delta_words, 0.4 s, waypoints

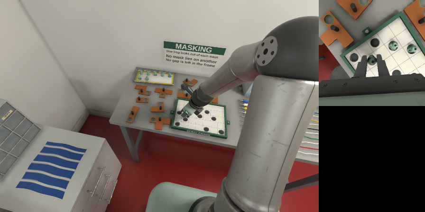R 133 645 455, -22 95 21, 68 0 73, 22. Camera 703, 0 79 62, 100 0 0

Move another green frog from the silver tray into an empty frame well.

R right 4 down 11 near 7 ccw 1 close 5
